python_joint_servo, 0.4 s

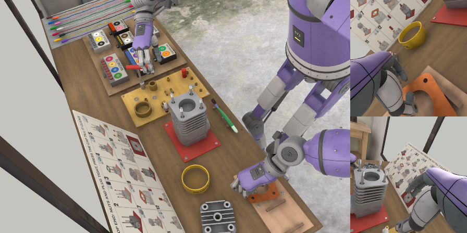R joints 80 65 -60 105 104 -48 -15, 493 -174 225, -5 32 -94, 69 69 20, 65, tips 15 7 124, 24 87 125, 6 86 126, -10 40 66. L joints 52 73 -72 117 18 -41 57, 403 284 7, 2 9 -100, -97 25 0, 15, tips 17 -26 107, 17 -69 107, 6 -44 74, -10 -41 66. Torso joints 466. Base. Camera 678 537 891, -18 -57 -80, -89 43 -11
right.servo_j([1.397, 1.141, -1.055, 1.835, 1.807, -0.843, -0.257])
right.gripper.move(0.065)
right.move_thumb(0.015, 0.007, 0.124)
right.move_index(0.024, 0.087, 0.125)
right.move_middle(0.006, 0.086, 0.126)
right.move_ring(-0.010, 0.040, 0.066)
left.servo_j([0.916, 1.276, -1.258, 2.045, 0.306, -0.715, 1.003])
left.gripper.move(0.015)
left.move_thumb(0.017, -0.026, 0.107)
left.move_index(0.017, -0.069, 0.107)
left.move_middle(0.006, -0.044, 0.074)
left.move_ring(-0.010, -0.041, 0.066)
torso.move(0.466)
base.move(0.000, 0.000, 0.000)

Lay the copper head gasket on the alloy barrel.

right.move_middle(0.006, 0.086, 0.125)
right.move_ring(-0.011, 0.041, 0.067)
left.servo_j([0.892, 1.244, -1.259, 2.008, 0.267, -0.703, 1.020])
left.move_middle(0.006, -0.044, 0.073)
left.move_ring(-0.011, -0.041, 0.067)
